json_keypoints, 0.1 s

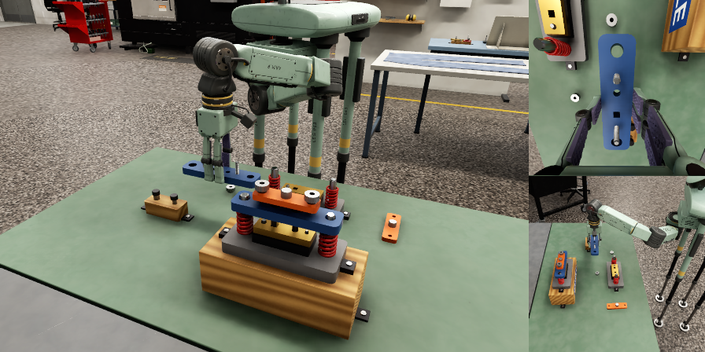R 715 258 128, 0 0 -100, 96 28 0, 45. Base. Camera 1247 817 505, -69 -56 -46, -63 77 1
{"arm": {"points": [714.8, 258.5, 247.7, 683.9, 249.2, 127.5, 746.7, 267.7, 127.8]}, "base": [0.0, 0.0, 0.000]}

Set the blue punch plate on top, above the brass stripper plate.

{"arm": {"points": [668.9, 294.0, 256.7, 642.0, 286.1, 136.7, 695.7, 301.8, 136.6]}, "base": [0.1, 0.2, 0.000]}
